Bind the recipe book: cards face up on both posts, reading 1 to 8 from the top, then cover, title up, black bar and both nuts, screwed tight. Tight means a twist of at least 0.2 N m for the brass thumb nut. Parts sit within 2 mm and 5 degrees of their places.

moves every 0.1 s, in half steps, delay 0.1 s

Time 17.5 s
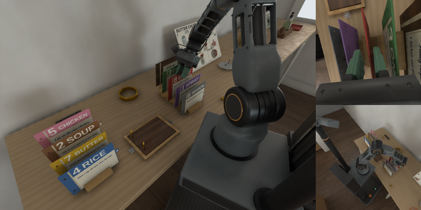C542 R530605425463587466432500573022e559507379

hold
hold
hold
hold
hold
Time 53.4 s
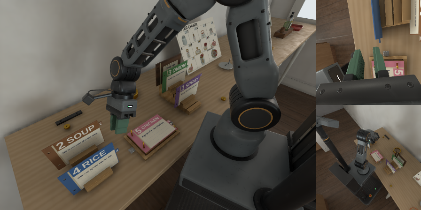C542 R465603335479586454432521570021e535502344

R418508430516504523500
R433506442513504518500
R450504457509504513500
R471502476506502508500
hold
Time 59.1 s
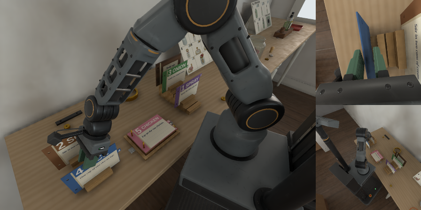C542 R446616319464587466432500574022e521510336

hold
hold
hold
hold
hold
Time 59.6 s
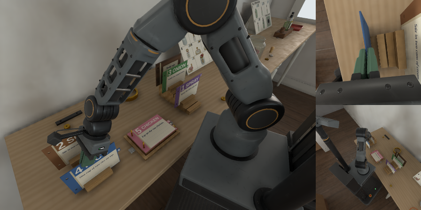C542 R446616319464587466432500574002e521510336

hold
R500482500
R504464502
R515448514
R527440528499500498500
R544440545497500495500
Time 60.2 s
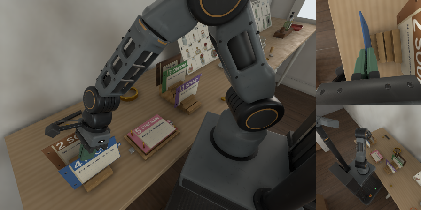C542 R450604323464587466432501574002e528505338

R558446559495502493500
R566458567493502493500
R566472571490500490500
R570488576490500485500
R572498579489502484500
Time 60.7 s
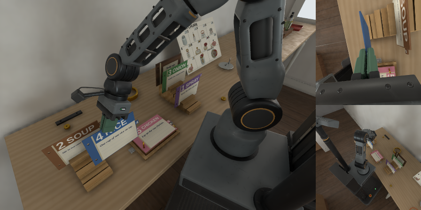C542 R466596339470587460434512574002e544499344

R570504580485504481500
R564506578482502478500
R554512574475502471500
R543518570471504464500
R534524564464506459500
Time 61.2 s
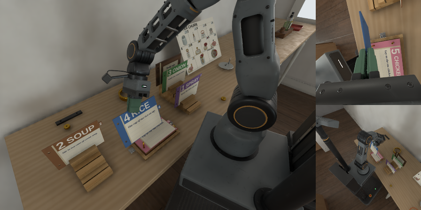C542 R482598359488582443442541571002e541501354

R527528557461506454500
R517536546460506452500
R508544533461506454500
R500550522461506454500
R496554515461508454500
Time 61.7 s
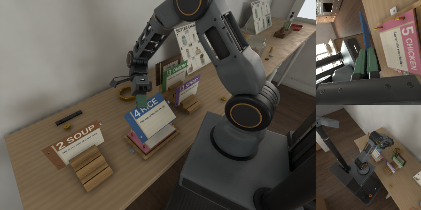C542 R486610371516550415478586546002e523520374

R495556513461508454500
R494552512463506457500
R494544509468506464500
R495532506477504474500
R499516503488502486500
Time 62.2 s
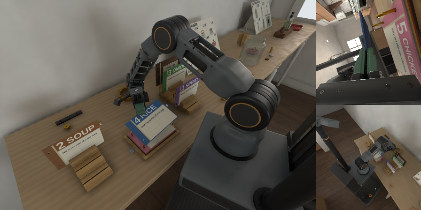C542 R485621373523519404509597521002e512545386

hold
R500500500
hold
hold
R499504498
R499510498500502500500
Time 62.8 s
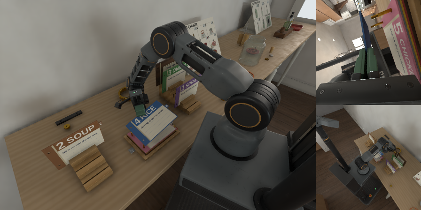C542 R484622373523517404510598520002e511547387

R499516498
R499520498
R499524498498500501500
R500526500496500505500
R502530499494500512500
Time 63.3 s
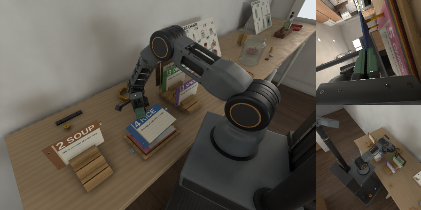C542 R484627373522516404509598518002e510552388

R500532500493500515500
R500528500492500513500
R500522500495500511510
R500512500497500507500
R500504500
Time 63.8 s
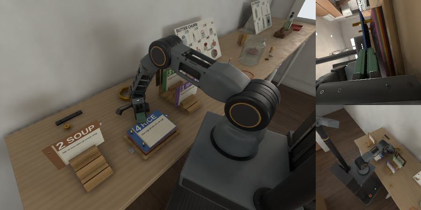C542 R484634373521513403498599512002e509559389

hold
hold
hold
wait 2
R489500512506492505500
R480502524511484512500
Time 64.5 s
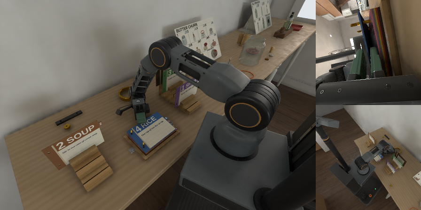C542 R483634374523515404496599514012e509559389

R488502528511482512500
R506500530510480510500
R523498537511478512500
R528496544512476514500
R513482533511484516500
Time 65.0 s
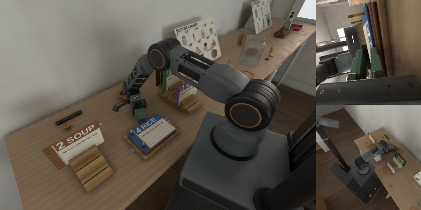C542 R485634383537526411483596521012e509559389

R494462516513496518510
R487434509518502522500
R487414509521502527500
R487402506523504530500
R489398505523504530500
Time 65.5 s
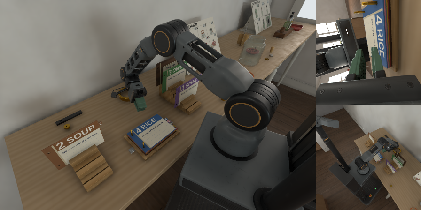C542 R484618387532548418463586536022e516536384

R490398507523504530500
R494402509522504528500
R508416522522504528500
R523432537522504528500
R544452557521504527500
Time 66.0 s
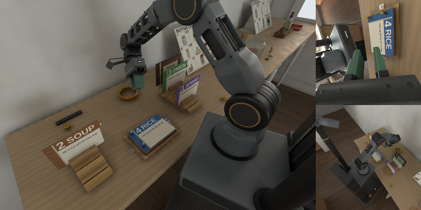C542 R484592392509573432442559556022e531514374

R559470571521504527500
R565480579519504528500
R569484581521504527500
R569492579521504527500
R572500579522504528500
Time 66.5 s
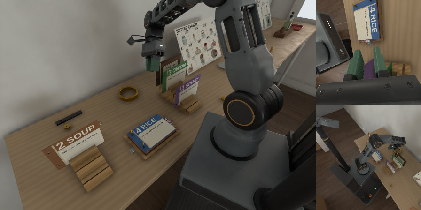C542 R500586411489584446434534567022e546506373

R571508578524504527500
R570510576524506527500
R557510561519504524500
R544508545514502517500
R523504526508502509500
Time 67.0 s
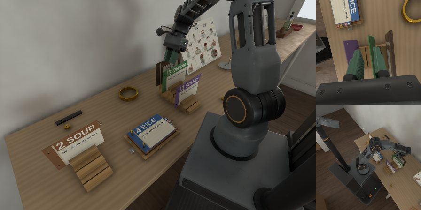C542 R519588430465587465432502573022e556506376

hold
hold
hold
R505514504
R510530508
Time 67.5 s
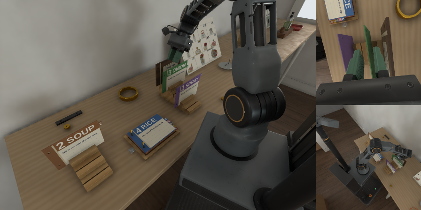C542 R520588431463587466432500574022e557506377

R510542510
R508544509
R505538504
R501526502
R500514500
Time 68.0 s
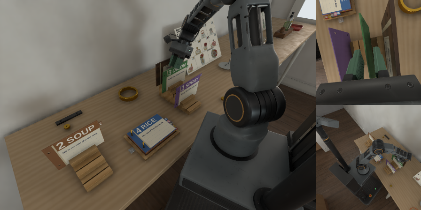C542 R522599433463587466432500574022e556509382

hold
hold
R500500500500500500478
R500500500
hold
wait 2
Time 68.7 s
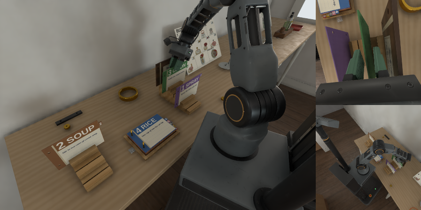C542 R522600433463587466432500574012e556510382

hold
hold
hold
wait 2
R499484498
R497466495
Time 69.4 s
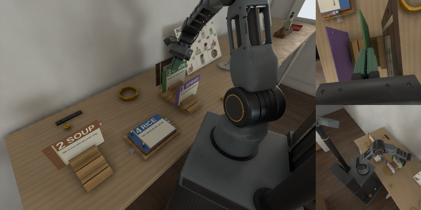C542 R522600433463587466432500574002e556509382

R485458486499500498500
R469462473
R446472454495500496500
R429484440494502495500
R421492435492502491500
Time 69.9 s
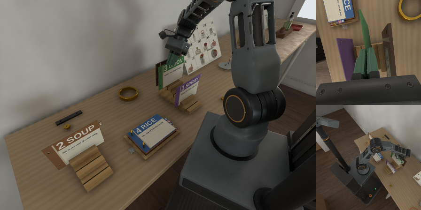C542 R511590424466587464433504574002e553505374

R420496434490502490500
R418500435489502488500
R418502435487502485500
R420504434483502483500
R426510435481504479500
